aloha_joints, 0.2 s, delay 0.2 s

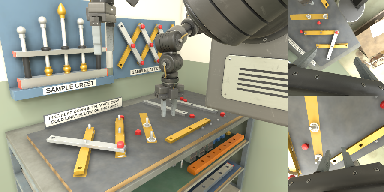R joints 91 24 -113 118 -70 -10 32, 426 -171 103, 0 0 -100, -50 -87 0, 32. L joints 139 9 -129 107 -47 38 -142, 483 105 377, 0 0 -100, -53 84 0, 110. Torso joints 875. Camera -14 527 433, 60 -74 -30, -77 -64 1
[2.425, 0.151, -2.259, 1.872, -0.825, 0.661, -2.472, 1.00, 1.585, 0.414, -1.968, 2.052, -1.218, -0.168, 0.560, 0.29, 0.875]

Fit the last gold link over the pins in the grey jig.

[2.426, 0.159, -2.262, 1.877, -0.824, 0.658, -2.476, 1.00, 1.585, 0.406, -1.967, 2.049, -1.221, -0.167, 0.565, 0.29, 0.875]
